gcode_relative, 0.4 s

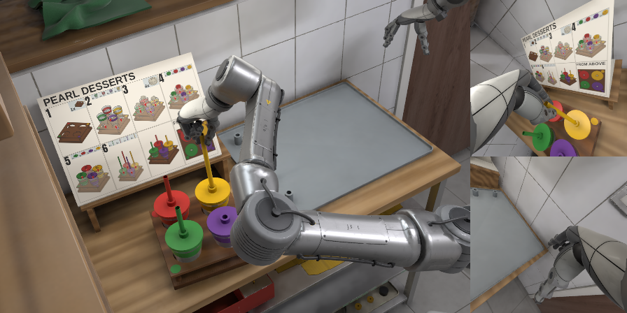R 674 -272 246, 0 0 -100, 94 34 0, 104, tips 9 -10 133, 25 112 135, 6 113 135, -11 113 131. L 634 473 304, 1 0 -100, -76 -65 -1, 1, tips 16 -38 134, 17 -61 136, 7 -49 68, -11 -46 61. Base. Camera -228 864 1112, 64 -36 -68, -55 -83 -8

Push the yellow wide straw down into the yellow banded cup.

T2 G91 G1 X0.1 Y-0.4 Z-6.1 A0.0 B0.0 C0.0 S0.0
